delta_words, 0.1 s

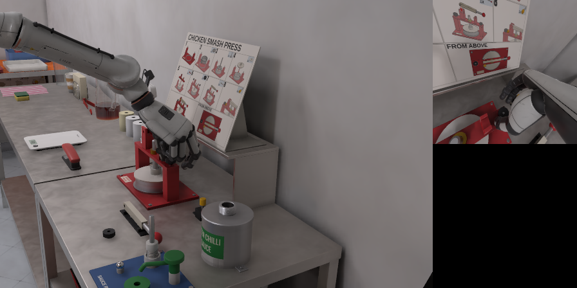R -105 474 1242, 1 95 31, 94 10 -33, 48, tips 20 29 178, 33 98 178, 9 98 178, -14 57 94, -31 55 84. Base. Camera 615, 1 33 95, 100 -2 0

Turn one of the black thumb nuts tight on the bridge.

R right 20 away 4 tipaway 0 close 15t505505499i500500500r500500500l500500500 B500500500
